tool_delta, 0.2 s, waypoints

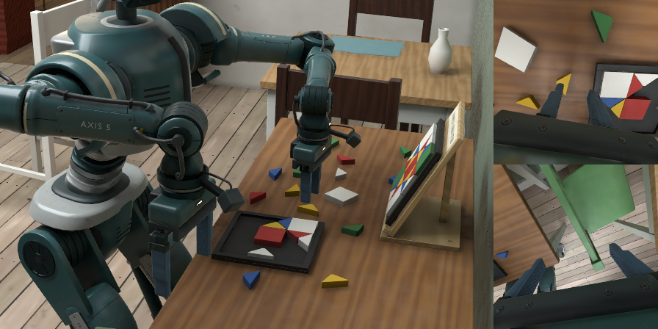R -75 598 967, 0 100 0, -42 0 -91, 110. L 153 756 1532, 0 100 -1, -42 -1 -91, 41. Base. Camera 818, 1 41 91, 100 -2 0

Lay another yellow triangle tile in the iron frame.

R500500500500500500500 L495477512501499504505 B500500500
